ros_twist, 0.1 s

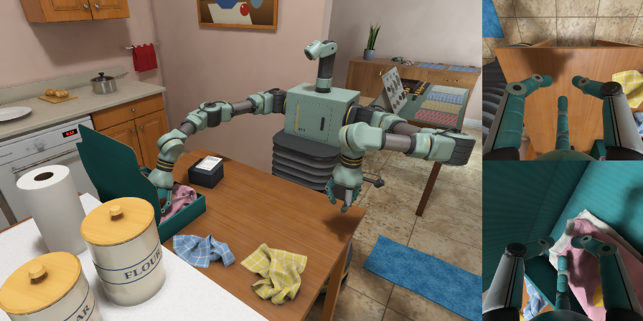R 783 -270 65, 51 0 -86, -86 0 -51, 31, tips 0 -23 147, 20 12 146, -21 12 146. L 434 279 129, 0 0 -100, 86 50 0, 36, tips 0 26 146, 23 -13 147, -23 -13 147. Base. Camera 1204 470 710, -68 -54 -50, -61 79 -1

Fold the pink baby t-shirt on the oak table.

right_twist: {linear: {x: 0.011, y: 0.001, z: -0.022}, angular: {x: 0.00, y: 0.00, z: 0.00}}
right_gripper: {position: 0.032}
right_thumb: {thumb_x: 0.000, thumb_y: 0.000, thumb_z: 0.000}
right_index: {index_x: 0.000, index_y: 0.000, index_z: 0.000}
right_middle: {middle_x: 0.000, middle_y: 0.000, middle_z: 0.000}
left_twist: {linear: {x: 0.000, y: 0.000, z: 0.000}, angular: {x: 0.00, y: 0.00, z: 0.00}}
left_gripper: {position: 0.037}
left_thumb: {thumb_x: 0.000, thumb_y: 0.000, thumb_z: 0.000}
left_index: {index_x: 0.000, index_y: 0.000, index_z: 0.000}
left_middle: {middle_x: 0.000, middle_y: 0.000, middle_z: 0.000}
cmd_vel: {linear: {x: 0.000, y: 0.000}, angular: {z: 0.00}}
